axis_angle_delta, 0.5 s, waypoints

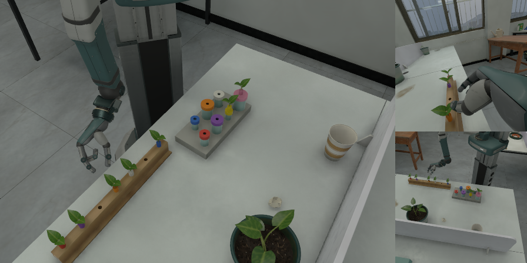R 524 -247 144, 77 16 -62, 20 -98 -1, 15, tips 15 26 124, 15 68 126, 6 44 74. Base. Camera 1124 -114 938, -62 17 -76, 26 97 0

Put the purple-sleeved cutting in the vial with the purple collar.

position: 7.2 -8.3 -3.9; rotation: 0.06 -0.55 -0.83 4.3; thumb: 0.0 0.0 0.0; index: 0.0 0.0 0.0; middle: 0.0 0.0 0.0
base: 0.0 0.0 0.0
